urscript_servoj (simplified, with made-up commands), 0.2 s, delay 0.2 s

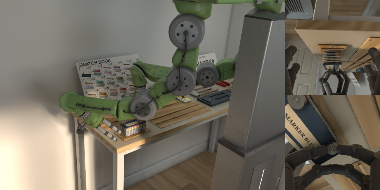R joints -43 6 48 39 138 120 -150, 426 117 51, -3 -6 -100, 88 -47 0, 13, tips 18 -14 131, 18 14 131, -18 5 130, -18 -5 129. L joints 42 1 34 56 144 163 -104, 409 311 60, 2 -71 -70, 100 3 0, 126, tips 18 72 147, 18 -72 147, -18 -71 147, -18 71 147. Torso joints 773. Base. Camera -591 863 711, 74 -55 -39, -58 -82 4
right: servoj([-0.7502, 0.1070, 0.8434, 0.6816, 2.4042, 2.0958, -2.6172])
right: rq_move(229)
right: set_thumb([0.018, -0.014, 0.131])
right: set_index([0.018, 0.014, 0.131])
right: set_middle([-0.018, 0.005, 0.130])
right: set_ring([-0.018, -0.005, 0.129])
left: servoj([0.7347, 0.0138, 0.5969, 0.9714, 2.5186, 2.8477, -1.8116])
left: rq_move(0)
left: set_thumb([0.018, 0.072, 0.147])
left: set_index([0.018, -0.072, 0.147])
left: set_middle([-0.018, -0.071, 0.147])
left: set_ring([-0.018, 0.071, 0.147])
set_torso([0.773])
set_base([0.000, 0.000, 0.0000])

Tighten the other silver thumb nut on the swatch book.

right: servoj([-0.7510, 0.1061, 0.8440, 0.6805, 2.4038, 2.0962, -2.6119])
right: rq_move(213)
right: set_thumb([0.018, -0.020, 0.131])
right: set_index([0.018, 0.020, 0.131])
right: set_middle([-0.018, 0.012, 0.130])
right: set_ring([-0.018, -0.011, 0.130])
left: servoj([0.7346, 0.0129, 0.5981, 0.9717, 2.5180, 2.8484, -1.8120])
